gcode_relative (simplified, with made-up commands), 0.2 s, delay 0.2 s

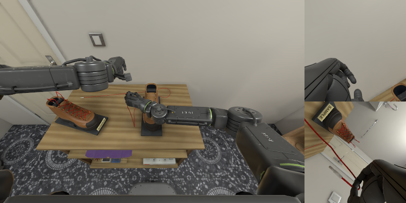R 533 109 300, 96 26 -4, -26 97 0, 0, tips 15 34 90, 16 42 91, 6 37 55, -8 35 48, -18 35 43. L 528 114 424, 44 -17 -88, -90 -6 -43, 6, tips 15 -26 90, 15 -53 92, 6 -37 62, -8 -34 56, -18 -33 50. Base. Head 0 50. Camera 131 0 714, 64 0 -77, 0 -100 0

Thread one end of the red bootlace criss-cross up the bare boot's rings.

T1 G91 G1 X0.2 Y0.6 Z-1.2 A-1.4 B7.2 C-1.3 S0.5
T2 G91 G1 X-4.5 Y9.9 Z-8.8 A5.0 B-3.4 C-5.7 S6.4
